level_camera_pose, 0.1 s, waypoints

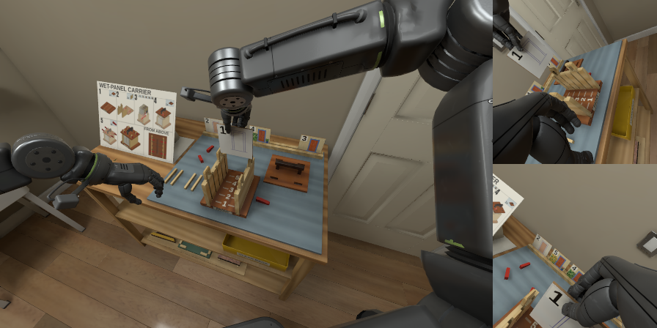R -45 265 412, -15 98 12, 18 -9 98, 0, tips 13 31 104, 18 44 106, 3 42 104, -11 41 102, -23 40 92. L -246 373 265, 0 100 0, -85 0 -53, 32, tips 12 -17 104, 18 -62 105, 3 -61 105, -11 -62 102, -23 -64 92. Base. Head -12 44. Camera 563, 0 70 72, 100 0 0
R489566353485598512518491598000t500500500i500500500m500500500r500500500l500500500 L439593316500600500415500447032t500500500i500500500m500500500r500500500l500500500 B500500500 E500500

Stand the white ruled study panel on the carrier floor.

R479567340485599508517494598000t500515494i499491497m500497498r500499500 L439593316499600500415500447033i500499501m501500500 E505499
